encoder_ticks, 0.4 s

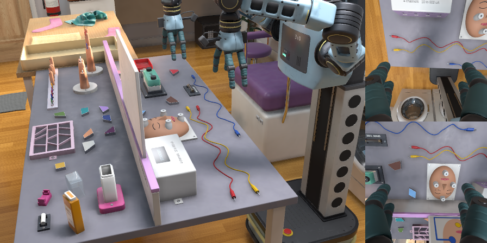R joints 126 0 -125 40 -42 99 122, 566 -69 1081, 0 0 -100, 0 100 0, 112, tips 19 -66 131, 19 66 131, -19 66 131, -19 -66 131. L joints 143 40 -127 77 -54 101 -62, 495 280 1106, 0 0 -100, 0 -100 0, 112, tips 19 66 131, 19 -66 131, -19 -66 131, -19 66 131. Torso joints 598. Base. Camera 936 1321 1561, -24 -85 -47, -96 29 -4
3484,2045,621,2500,1574,3173,3437,112,19,-66,131,19,66,131,-19,66,131,-19,-66,131,3674,2503,606,2924,1439,3193,1337,112,19,66,131,19,-66,131,-19,-66,131,-19,66,131,598,0,0,2048

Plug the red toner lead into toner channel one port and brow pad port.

3498,2074,627,2565,1568,3148,3414,101,19,-55,131,19,56,131,-19,56,131,-19,-56,131,3671,2508,602,2924,1435,3189,1337,101,19,55,131,19,-55,131,-19,-55,131,-19,55,131,598,0,0,2048
